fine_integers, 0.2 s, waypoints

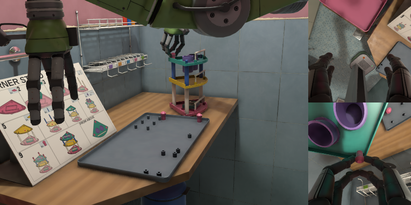R 678 -361 265, 28 -8 -96, 26 97 0, 16, tips 19 -16 145, 18 16 146, -18 5 142, -18 -5 142. L 331 451 269, 0 0 -100, 71 -70 0, 126, tips 18 74 147, 18 -74 147, -18 -74 147, -18 74 147. Base. Camera -141 731 409, 63 -73 -27, -77 -64 -4
67786,-36115,26530,3764,28235,-585,1608,1857,-1561,14533,1842,1646,14550,-1842,478,14150,-1842,-525,14179,33051,45087,26908,28953,12175,9,12610,1842,7400,14657,1842,-7405,14655,-1842,-7406,14655,-1842,7408,14654,0,0,0

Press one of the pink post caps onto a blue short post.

67766,-36077,26307,3839,28211,-764,92,1866,902,13345,1842,-1824,12695,-1842,-1638,12873,-1842,1631,12937,32972,45158,26915,28987,12093,23,12610,1842,7400,14657,1842,-7409,14653,-1842,-7409,14653,-1842,7408,14653,55,34,-9
